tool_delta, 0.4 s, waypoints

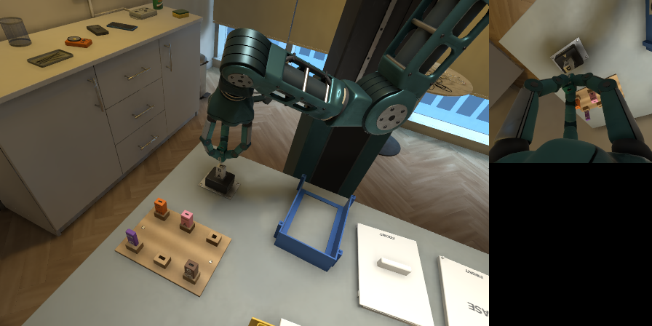R 2 385 445, -6 100 -3, 6 -3 -100, 11, tips 0 -12 152, 11 6 151, -14 8 152. Base. Camera 505, 9 68 73, 99 -13 0

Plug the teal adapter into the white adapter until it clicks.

R501497504504506494489t499519489i484491490m522482484 B500500500
